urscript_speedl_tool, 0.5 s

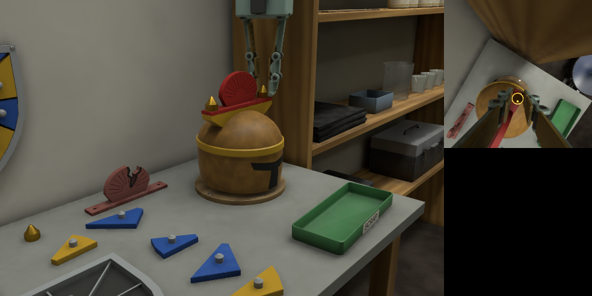R 98 184 1031, 0 100 0, 93 0 -36, 27. Camera 420, -1 32 95, 100 3 0

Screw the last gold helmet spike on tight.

speedl(in_tool([0.000, 0.003, 0.002, 0.00, 0.00, 0.38]), a=5)
rq_move(232)
